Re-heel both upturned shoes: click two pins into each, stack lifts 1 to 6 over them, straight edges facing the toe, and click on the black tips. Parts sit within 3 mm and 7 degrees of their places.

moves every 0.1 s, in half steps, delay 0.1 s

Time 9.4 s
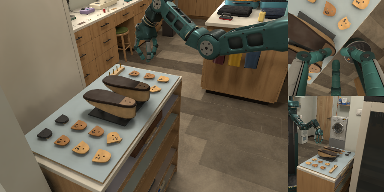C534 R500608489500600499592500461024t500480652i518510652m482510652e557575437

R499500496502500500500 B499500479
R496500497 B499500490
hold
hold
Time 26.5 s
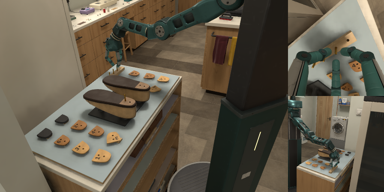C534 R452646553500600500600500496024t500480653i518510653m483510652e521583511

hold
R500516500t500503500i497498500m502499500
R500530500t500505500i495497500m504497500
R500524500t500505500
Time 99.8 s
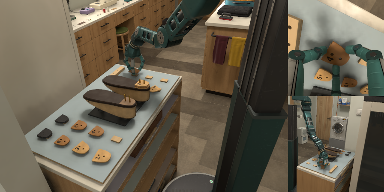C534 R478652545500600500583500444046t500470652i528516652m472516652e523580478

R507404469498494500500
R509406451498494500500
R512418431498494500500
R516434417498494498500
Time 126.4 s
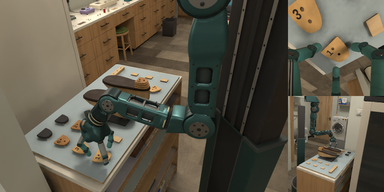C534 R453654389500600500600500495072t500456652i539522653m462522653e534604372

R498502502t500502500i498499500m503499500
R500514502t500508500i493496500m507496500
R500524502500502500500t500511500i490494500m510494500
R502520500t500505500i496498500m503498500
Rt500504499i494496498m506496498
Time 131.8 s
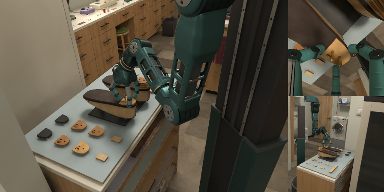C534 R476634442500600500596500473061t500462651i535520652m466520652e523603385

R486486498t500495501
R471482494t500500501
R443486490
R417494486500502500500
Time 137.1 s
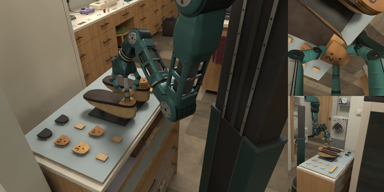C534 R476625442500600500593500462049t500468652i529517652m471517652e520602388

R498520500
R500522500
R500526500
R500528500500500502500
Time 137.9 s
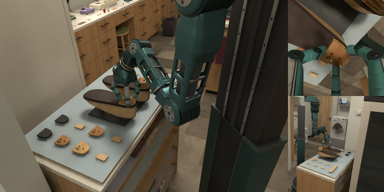C534 R476634443499600500593501463049t500468651i529517652m471517652e523603384

R500502500t500507498i488493496m512493496
Rt500502499i496498499m504498499
Rt500499500i501500500m499500500
Rt500499500i501501500
Rt500498500i501501500m499501500
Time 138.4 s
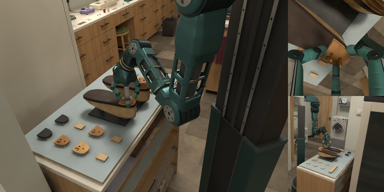C534 R476634443500600500593500463051t500467651i530517652m470517652e523603384

R500500500t500497500i502501500m498501500
R500496500t500493501i505503500m495503500
R500492500t500487501i508505500m492505500
R498478498t500490501i506504500
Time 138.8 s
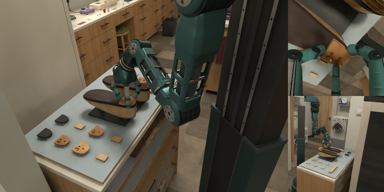C534 R476633442500600500593500463057t500464651i533519652m468519652e523603384

R495462493t500495500
R477456478500496500500t500499500
R456460459500492500500
R438472440500490500500
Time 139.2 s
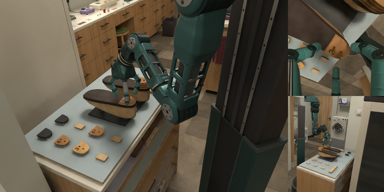C534 R474627441500600500593500464073t500455652i539522652m461522652e521603386

R429488431500490500500
R426498428500490500500
R426500428500490500500
R426504428498490500500
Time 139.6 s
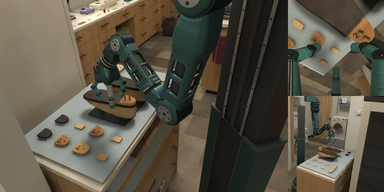C534 R460623427500600501596500471073t500455652i539522652m461522652e517603385

R426510428498488500500
R429522431500488502500
R433536435500488502500
R440554443500488502500
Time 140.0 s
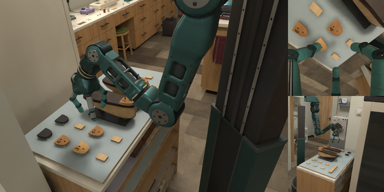C534 R444626412500600500598500479073t500455652i539522652m461522652e511602382

R449568450500488502500
R463578464500492502500
R475580476498494502500
R488574488498494502500
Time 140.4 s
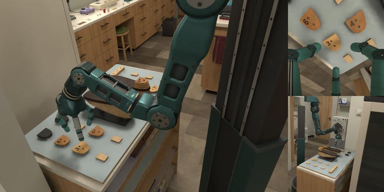C534 R433639402500600500599500487073t500455652i539522652m461522652e510602379

R495562493
R498544498502498500500
R500528500
R500514500
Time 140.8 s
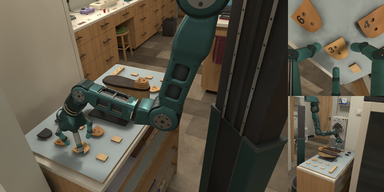C534 R431652400500600500599500490073t500455652i539522652m461522652e511602379

hold
hold
hold
R502514500t500505500i496498500m505497500
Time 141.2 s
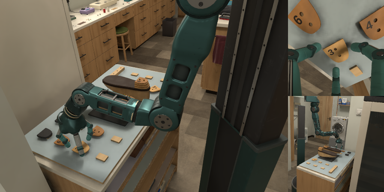C534 R431654400500600500599500490073t500455652i539522652m461522652e511602379

R502526500t500511500i491495500m509495500
R502520500t500512500i490494500m510494500
Rt500501500i498499500m502499500
Rt500504498i493496498m507496498
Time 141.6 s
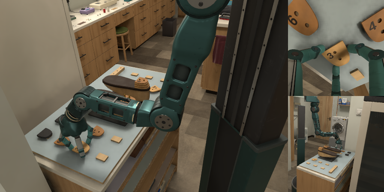C534 R431658400500600500599500490055t500465652i532518652m468518652e512602378

R500500500t500509497i487493496m513492496
Rt500513496i484491495m517490494
R498498500
R500480500t500510497
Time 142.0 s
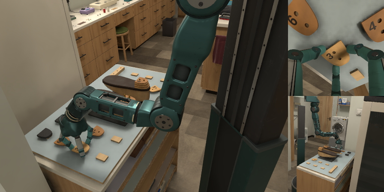C534 R431658400500600500599500490051t500466651i530517651m470517652e512602378

R502456502
R505430507
R510412512
R523402522
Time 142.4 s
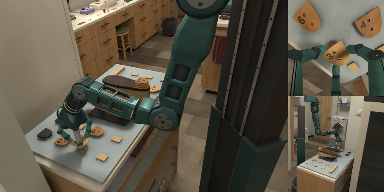C534 R432647401500600501599500490051t500466651i530517651m470517652e511602379

R535406534498502500500
R550418548
R562436560
R573456569
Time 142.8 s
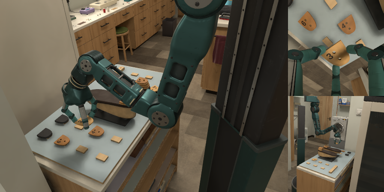C534 R440628408499600500599501489051t500466651i530517651m470517652e511602381

R578474574
R580488577500502498500
R580496577
R578500576
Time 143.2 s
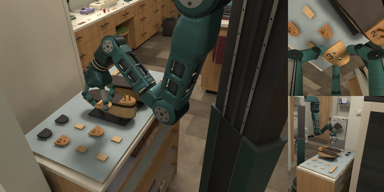C534 R457623424499600500599501488051t500466651i530517651m470517652e515602385

R572500571
R562500560
R549500550
R535500536
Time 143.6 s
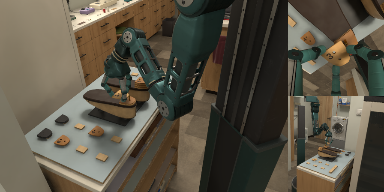C534 R471623438500600499599500488051t500466651i530517651m470517652e518602389

R525500522
R513500510
hold
hold
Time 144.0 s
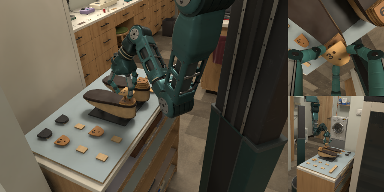C534 R476623442500600500599500488051t500466651i530517651m470517652e519602391

hold
R498506500500496500500
R498512502500490500500i485493495m516492495
R498512500500490500500i485493495m516492495
R498510500i485493495m516492495
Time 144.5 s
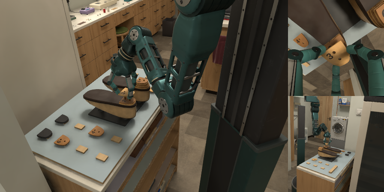C534 R476624442500600500600500491051t500466651i530517651m470517652e519602391

R500512500i485493495m516493495
R500516500i485493495m516493494
R500520498i485493495m516493494
R500524498i485493495m516493494
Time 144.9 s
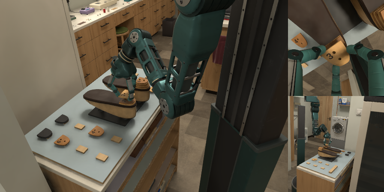C534 R475627442500600500600500493051t500466651i530517651m470517652e520602390

R500524500i485493495m516493495
R500524500i485493495m515493495
R500514500i485493495m516493495
Ri485493495m516493495
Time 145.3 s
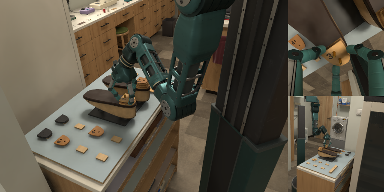C534 R475632442500600500600500493051t500466651i530517651m471517652e521602388

R500504500i485493495m516493495
Ri485493495m516493495
Rt500507498i488495496m512495496
R500502500t500502499i496498499m504498499
Rt500499500i501500500m499500500
Rt500499500
R500500500t500498500i501501500m499501500
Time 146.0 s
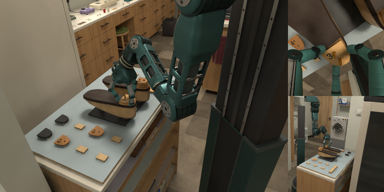C534 R475632442500600500600500493054t500465651i531518651m469518652e521602388

Rt500498500i502501500m498501500
Rt500496500i504502500m497502500
R500496500m497502500
R500490500t500497500m497502500
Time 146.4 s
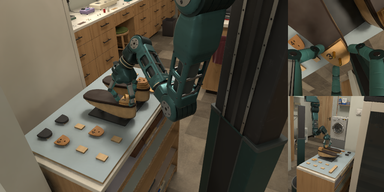C534 R475632442500600500600500493060t500462651i534519651m467519652e521603388

R498476500t500498501i502501501
R493466495500502500500t500498501
R472460482500506500500t500498501m499501501
R448464468500508500500
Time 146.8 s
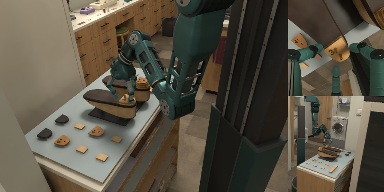C534 R474627441500600500600500492066t500459652i536521652m465520652e520602390

R428482455500510500500
R417500449500512500500
R417520449500512500500
R420536452500512500500
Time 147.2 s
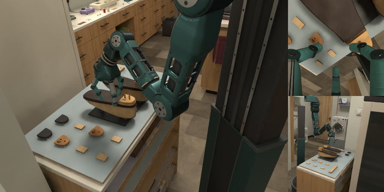C534 R459624432500600500599500485067t500458652i536521652m464521653e515602389

R433558458500512502500
R446572466500510502500
R463582474500510502500
R476582484500510502500
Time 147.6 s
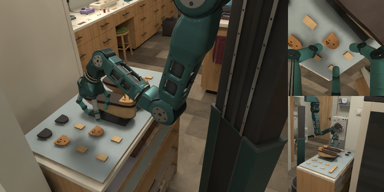C534 R445637424501600500597499477067t500458652i536521652m464521653e513602385

R487572492500508502500
R495560495502506500500
R498544498502506500500
R500528500
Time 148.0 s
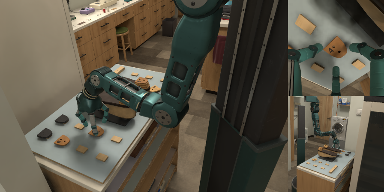C534 R442651422501600500596499471067t500458652i536521652m464521653e514602382

R500514500
hold
hold
hold
R502514500500498500500t500506500i495497500m505497500
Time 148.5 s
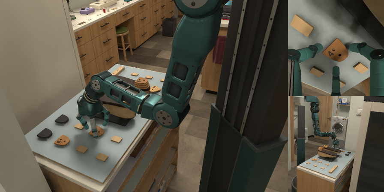C534 R442654422500600500595500470067t500458652i536521652m464521653e515603382

R502526500t500511500i491495500m510494500
R502520500t500512500i490494500m511494500
Rt500503499i495497499m505497499
Rt500507497i490494496m510494496
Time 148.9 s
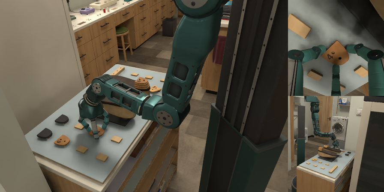C534 R443658422500600500596500471050t500467653i530517653m471517653e515603382

Rt500511496i484491494m516491493
Rt500513496i484491494m516491493
R500498500
R500480500t500511497i484491494
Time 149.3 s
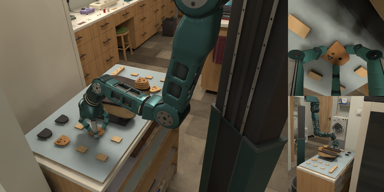C534 R443658422500600500596500471047t500469652i528516652m472516652e515603382

R502456500
R505428505500498500500
R513410510
R528402518
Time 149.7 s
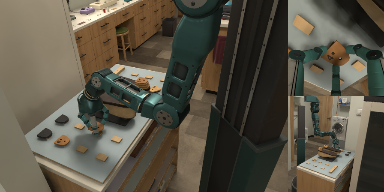C534 R443652422500600500596500471047t500469652i528516652m472516652e515603382

R545406527498498500500
R561418537
R574434547
R583456553
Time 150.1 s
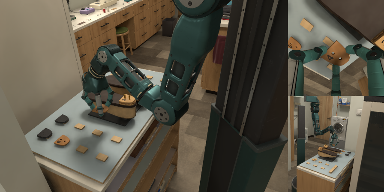C534 R452630428499600500596501473047t500469652i528516652m472516652e515602385

R583474553500498498500
R574490545
R561496537
R545500527
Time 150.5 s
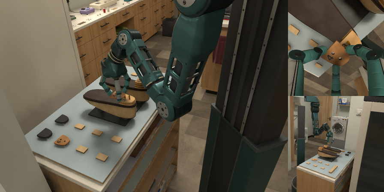C534 R469623438499600500596501474047t500469652i528516652m472516652e518602389

R530500519
hold
R504500503
hold
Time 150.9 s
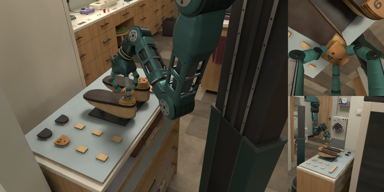C534 R476623442500600500596500474047t500469652i528516652m472516652e520602390

hold
R498510500500498500500
R498520500
R498524500500498500500
R498520500
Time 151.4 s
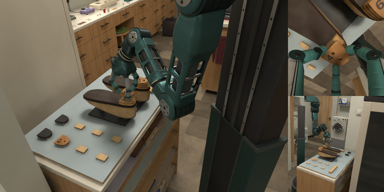C534 R476625442500600500597500474047t500469652i528516652m472516652e520602389

R498518500
R500518500
R500518500
R500518500
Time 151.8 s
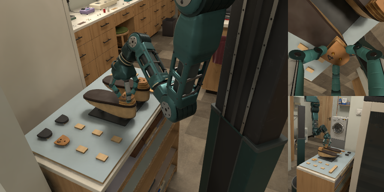C534 R475629442500600500597500475047t500469652i528516652m472516652e521603387

R500512500
hold
R500504500
hold
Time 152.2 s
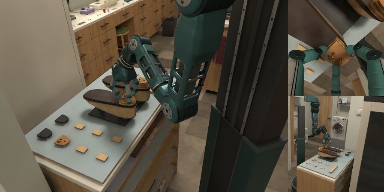C534 R476631442500600500597500475047t500469652i528516652m472516652e521603387

Rt500508497i488493496m512494496
Rt500503499i496498499m504498499
R500502500t500499500i501500500m499500500
Rt500499500
Rt500498500i501501500m499501500
Rt500498500i502501500m498501500
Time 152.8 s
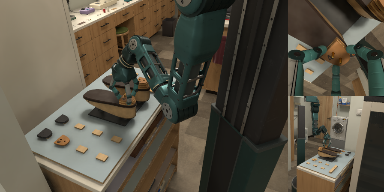C534 R475631443500600500597500475050t500468652i530517652m471517652e521603387

R500500500t500493500i505503500m495503500
R500496500t500492500i507504500m493504500
R500490500i505503500m495503500
R500474500i502501500
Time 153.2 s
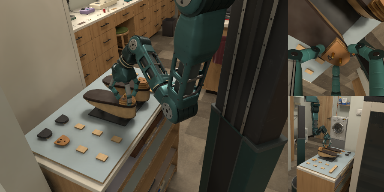C534 R476631442500600500597500475061t500462652i534520652m466519652e522603387

R500462500
R500460500
R500468500m500500501
R500482500
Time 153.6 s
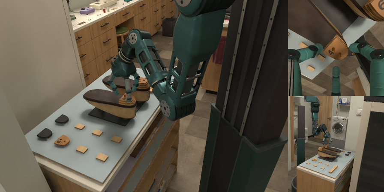C534 R475625442500600500597500475066t500459652i536521652m464521652e520602389

hold
hold
R513498510
R525496520
